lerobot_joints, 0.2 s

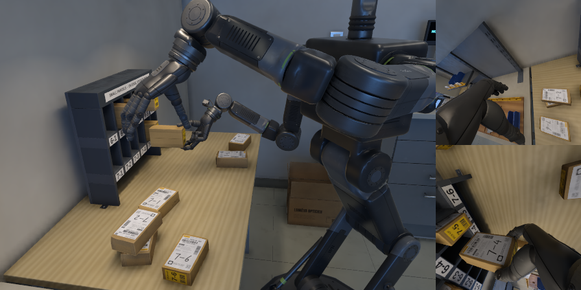R joints -6 13 40 117 50 -78 141, 416 -425 974, 97 23 0, 0 0 -100, 75, tips 16 3 125, 24 94 127, 6 93 125, -10 43 56, -22 42 51. L joints 96 27 -74 87 -118 89 -123, 566 94 1203, 0 0 -100, -100 0 0, 96, tips 15 12 123, 21 -106 124, 4 -106 125, -13 -107 122, -28 -104 102. Torso joints 383. Base. Camera 641 686 1412, -30 -87 -40, -94 33 -3
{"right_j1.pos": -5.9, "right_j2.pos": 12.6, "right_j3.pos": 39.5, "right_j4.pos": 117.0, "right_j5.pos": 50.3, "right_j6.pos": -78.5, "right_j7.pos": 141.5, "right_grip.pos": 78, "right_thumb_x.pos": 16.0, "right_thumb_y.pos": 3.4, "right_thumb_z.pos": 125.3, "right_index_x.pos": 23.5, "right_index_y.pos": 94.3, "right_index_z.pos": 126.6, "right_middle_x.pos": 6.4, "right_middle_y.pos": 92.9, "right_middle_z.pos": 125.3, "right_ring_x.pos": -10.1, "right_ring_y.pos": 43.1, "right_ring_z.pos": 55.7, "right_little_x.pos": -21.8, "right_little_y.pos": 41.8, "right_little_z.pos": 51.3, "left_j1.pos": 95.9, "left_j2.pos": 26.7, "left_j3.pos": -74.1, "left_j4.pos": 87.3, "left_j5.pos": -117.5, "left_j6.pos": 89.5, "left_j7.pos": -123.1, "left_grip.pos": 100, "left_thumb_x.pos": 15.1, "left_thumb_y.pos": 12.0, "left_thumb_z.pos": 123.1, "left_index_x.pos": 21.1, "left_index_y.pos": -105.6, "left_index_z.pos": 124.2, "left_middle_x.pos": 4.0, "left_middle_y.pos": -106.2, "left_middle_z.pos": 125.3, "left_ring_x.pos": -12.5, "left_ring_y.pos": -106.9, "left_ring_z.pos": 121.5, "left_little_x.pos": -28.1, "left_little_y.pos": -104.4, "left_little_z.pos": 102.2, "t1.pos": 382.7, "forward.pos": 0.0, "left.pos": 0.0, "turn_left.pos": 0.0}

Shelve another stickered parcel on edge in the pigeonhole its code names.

{"right_j1.pos": -3.2, "right_j2.pos": 14.5, "right_j3.pos": 38.3, "right_j4.pos": 114.0, "right_j5.pos": 49.6, "right_j6.pos": -78.4, "right_j7.pos": 141.1, "right_grip.pos": 63, "right_thumb_x.pos": 15.3, "right_thumb_y.pos": 21.4, "right_thumb_z.pos": 125.3, "right_index_x.pos": 23.2, "right_index_y.pos": 87.7, "right_index_z.pos": 127.3, "right_middle_x.pos": 6.2, "right_middle_y.pos": 78.9, "right_middle_z.pos": 124.2, "right_ring_x.pos": -10.2, "right_ring_y.pos": 43.5, "right_ring_z.pos": 55.5, "right_little_x.pos": -21.1, "right_little_y.pos": 41.0, "right_little_z.pos": 52.0, "left_j1.pos": 95.9, "left_j2.pos": 26.7, "left_j3.pos": -74.1, "left_j4.pos": 87.3, "left_j5.pos": -117.5, "left_j6.pos": 89.5, "left_j7.pos": -123.1, "left_grip.pos": 100, "left_thumb_x.pos": 15.0, "left_thumb_y.pos": 12.0, "left_thumb_z.pos": 123.1, "left_index_x.pos": 21.1, "left_index_y.pos": -105.6, "left_index_z.pos": 124.2, "left_middle_x.pos": 4.0, "left_middle_y.pos": -106.2, "left_middle_z.pos": 125.3, "left_ring_x.pos": -12.6, "left_ring_y.pos": -106.9, "left_ring_z.pos": 121.5, "left_little_x.pos": -28.2, "left_little_y.pos": -104.4, "left_little_z.pos": 102.2, "t1.pos": 382.7, "forward.pos": 0.0, "left.pos": 0.2, "turn_left.pos": 0.0}
